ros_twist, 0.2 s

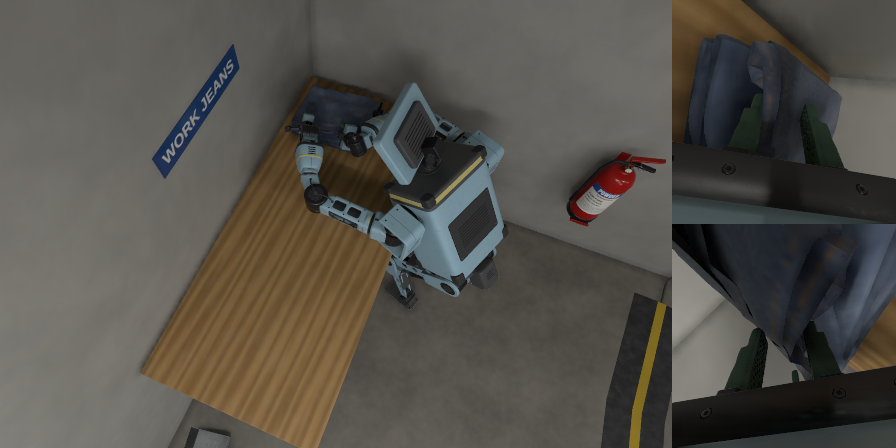R 633 2 894, 81 -32 -49, -24 57 -78, 34. L 789 88 895, 69 -44 -58, 26 -59 76, 34. Base. Camera -263 921 2562, 31 -31 -90, -70 -71 0

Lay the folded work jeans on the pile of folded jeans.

right_twist: {linear: {x: -0.025, y: 0.064, z: -0.006}, angular: {x: 0.02, y: -0.01, z: 0.00}}
right_gripper: {position: 0.034}
left_twist: {linear: {x: -0.026, y: 0.063, z: -0.005}, angular: {x: 0.05, y: 0.02, z: -0.01}}
left_gripper: {position: 0.034}
cmd_vel: {linear: {x: 0.000, y: 0.000}, angular: {z: 0.00}}
